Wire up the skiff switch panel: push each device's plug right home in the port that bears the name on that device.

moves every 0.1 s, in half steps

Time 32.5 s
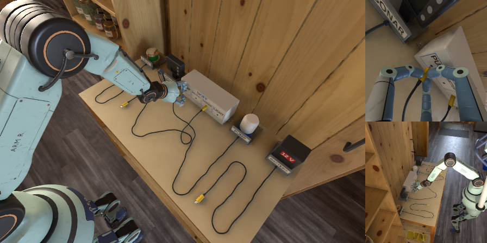C558 R501668394553567551584467457011t500486632i510505632m488508632e442552323

R508500505
R508500505507502493500
R505500504514500484500
R503498505520500479500t500507496i496498496m507491493
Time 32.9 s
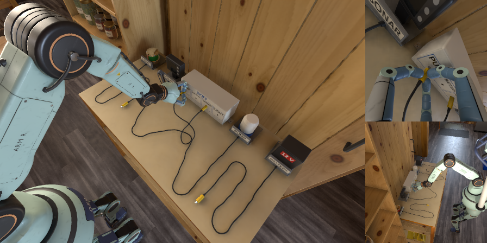C558 R502668395558560555581464454011t500486632i510506633m488508632e443554324

R501498506523500476500i494496494m508492493
R501498506525500475500t500508495i493496493m509491492
R503500505523500476500t500509494m510490491
R503500505516500483500i498499499
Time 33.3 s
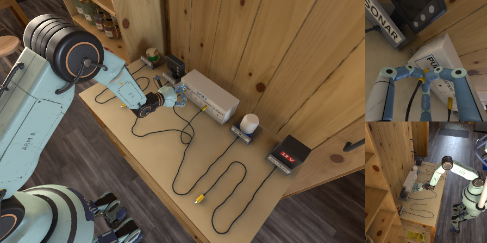C558 R502668395566541563575459448008t500486632i505503627m486507632e445560328

R505498504508500490500
hold
R505498504
hold
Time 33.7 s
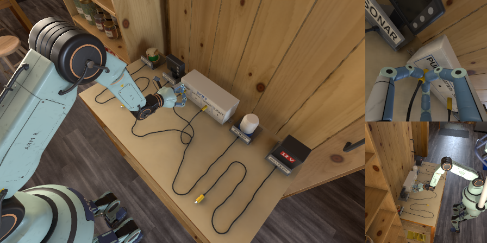C558 R502668395567538564574459447008t500486632i505503628m486507632e445562329

hold
hold
hold
R506500501
R507500500
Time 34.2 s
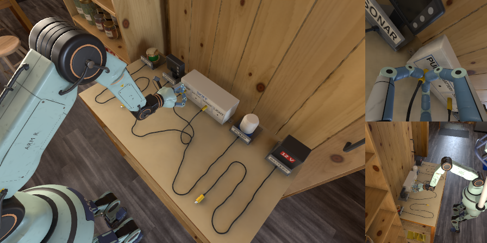C558 R502668395567538564574458447008t500486632i505503628m486507632e445562329

R508500502
R509500504t499509494i500499500m512491490
hold
hold
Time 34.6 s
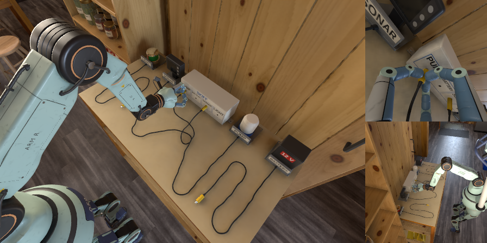C558 R503668395567538564574458447008t500486632i506503628m486507632e446562329

hold
Rt500505497m506495496
R504498502t500500501i499500500m500499500
Rt500498500i502501500m498501500
R501500502t500496500i504502500m496502500
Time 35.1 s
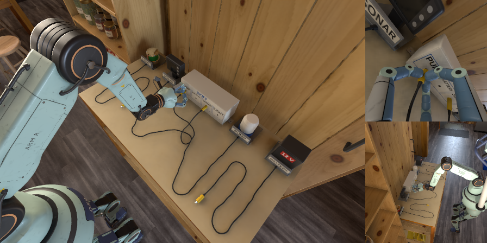C558 R503668395567537564574458447009t500485632i506503628m486508632e446562329

R499502498t500494500i509505502m495503500
R496502498i509505503m495503500
R495502496499498498500t500498500i507505503m499501500
R493504493498498497500i505503503
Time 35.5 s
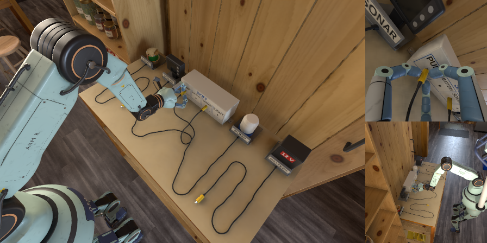C558 R502668395567537564574458448023t500479632i515508630m481511632e445562329

R492506491499498494500i503502502
R489506490498498492500t500506500i497499501m504498500
R492506491499498494500m504498501
R494506494498498497500i496498500
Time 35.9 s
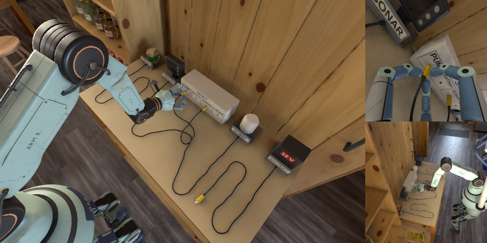C558 R500669393567535565573454449018t500484632i515509632m484509632e446564330

R498504497498500497500t500504500i496498500m504498500
Rt500503500i496498500m504497500
R500500500500500500500t500504500i496498500m504497500
Rt500504500i496497500m504497500
